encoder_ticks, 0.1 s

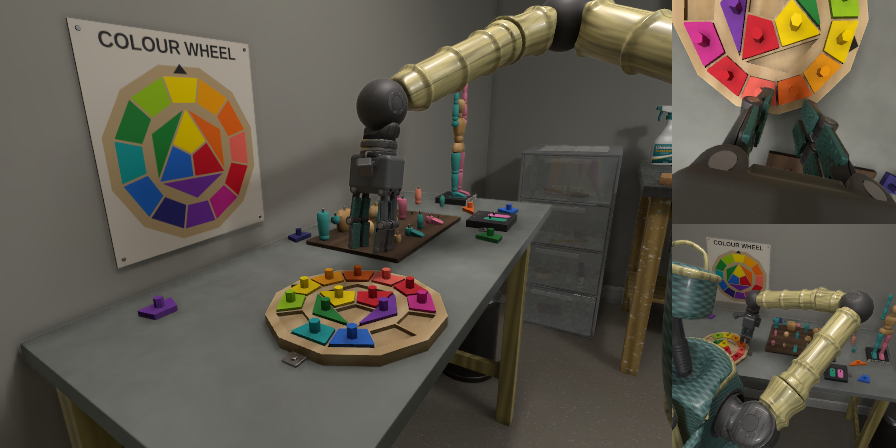R joints 115 16 69 112 -67 -60 -22, 579 155 78, -6 17 -98, 95 30 -1, 38. Torso joints 511. Base. Camera 62 571 297, 80 -53 -27, -56 -83 -4
3356,2236,2832,3317,1287,1366,1797,38,511,0,0,2048

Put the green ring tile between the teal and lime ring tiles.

3378,2280,2806,3352,1286,1363,1838,50,511,0,0,2048
